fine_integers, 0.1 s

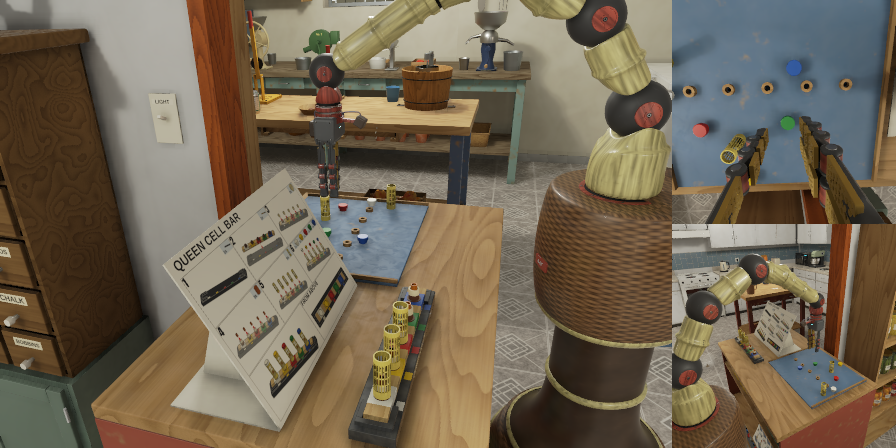R 712 -120 149, 0 1 -100, 36 93 1, 38. Base. Camera 750 1093 595, -3 -91 -42, -100 5 -4
71226,-12009,14908,-5679,-30844,-99,3847,0,0,0

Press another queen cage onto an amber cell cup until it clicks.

72261,-17539,14327,-5695,-30892,16,3848,2,-1,0
